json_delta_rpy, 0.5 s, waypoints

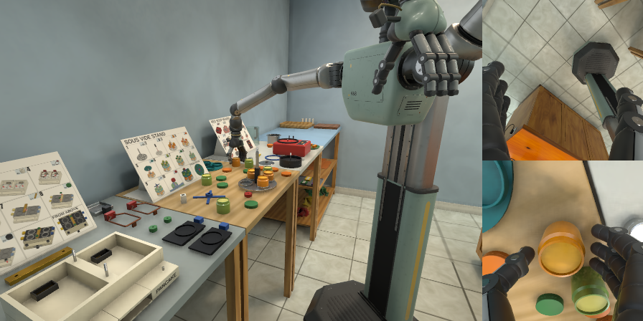R 486 -653 37, 1 1 -100, -87 -49 -1, 67, tips 0 -43 145, 23 41 146, 0 41 147, -23 41 147. L 366 422 462, 0 0 -100, 0 -100 0, 126, tips 0 76 145, 23 -74 147, 0 -74 147, -23 -74 147. Base. Camera 793 860 466, -21 -94 -27, -97 22 -2

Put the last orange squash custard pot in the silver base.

{"right": {"position": {"x": 0.1, "y": 0.1, "z": -0.3}, "grip": 0.40, "thumb": {"thumb_x": 0.0, "thumb_y": 9.0, "thumb_z": 0.0}, "index": {"index_x": 0.0, "index_y": -9.4, "index_z": 0.0}, "middle": {"middle_x": 0.0, "middle_y": -9.2, "middle_z": 0.0}, "ring": {"ring_x": 0.0, "ring_y": -9.0, "ring_z": 0.0}}, "left": {"rotation": {"roll": -0.1, "pitch": 0.0, "yaw": 0.0}}, "base": {"forward": -0.1, "left": 0.0, "turn_left": 0.0}}
